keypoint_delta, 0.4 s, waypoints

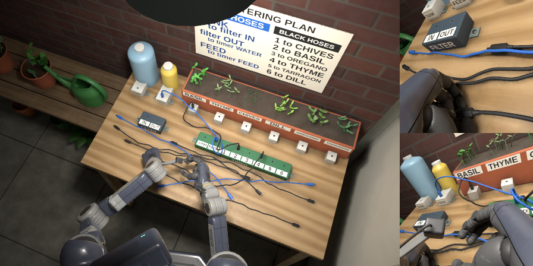R -83 1407 506, -78 48 39, 43 -4 90, 29, tips 15 25 124, 24 69 125, 6 69 125, -10 41 66, -22 39 60. L -211 1527 569, 0 100 0, 31 0 -95, 3, tips 17 -33 105, 18 -59 106, 6 -44 68, -10 -40 60, -21 -40 54. Base. Camera 2372, -1 91 42, 100 2 0

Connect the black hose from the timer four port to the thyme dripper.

R493502505499501495502501503t500500500i500499500m500500500r500500500l501500500 L495478497523499504527500496t501493498i501507498m500499496r500499497l500499497 B500500500
